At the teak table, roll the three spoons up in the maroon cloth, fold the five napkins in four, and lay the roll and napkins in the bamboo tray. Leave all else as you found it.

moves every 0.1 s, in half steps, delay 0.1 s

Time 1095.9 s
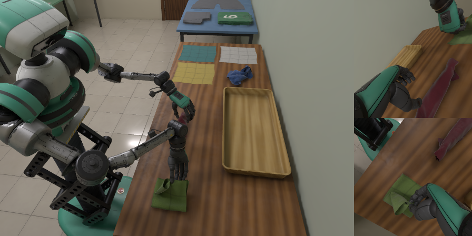C542 R488705388488557419508582556000t516547621i522558625m504556624r487553622l472555609e430648363 L501698474511599492420514558050t515486624i521421625m504421625r487421622l472418609e408669538

hold
Rt502516493
R500500500i499485494 L500500500
Rr500499500
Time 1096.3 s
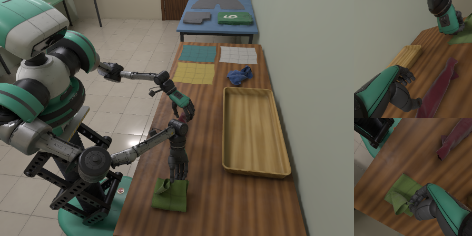C542 R488706388488553416508585552000t515547621i521558626m504556624r487553622l472554609e431648366 L501698475511599492420514559050t515486624i521421625m504421625r487421622l472418609e407668539

Rm501495498l500499500
Rt502516492
Ri499484494
hold
hold
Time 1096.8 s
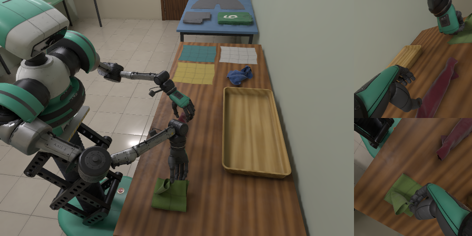C542 R488706388488553416508585553000t516547622i521558626m504556624r487552622l472554609e431648366 L501698475511599492420514559050t515486624i521421625m504421625r487421622l472418609e407668539

hold
hold
Rt502517492
hold
Rm500494498
hold
Rr500499500
Rl500499500
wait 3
Ri499484494
hold
R499500503
R500502504500502500500
